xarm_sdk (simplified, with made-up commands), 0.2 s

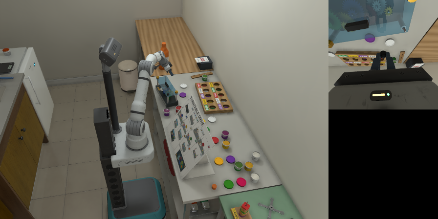R 445 590 198, 49 4 -87, -8 100 0, 15. Base. Camera -8 -1206 1462, 16 72 -67, 98 -20 1
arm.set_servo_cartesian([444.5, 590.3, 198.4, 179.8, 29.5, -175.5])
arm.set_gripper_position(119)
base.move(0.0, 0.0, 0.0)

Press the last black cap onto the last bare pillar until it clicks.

arm.set_servo_cartesian([411.8, 640.9, 189.2, 179.6, 29.5, -174.9])
arm.set_gripper_position(56)
base.move(0.1, 0.0, 0.0)
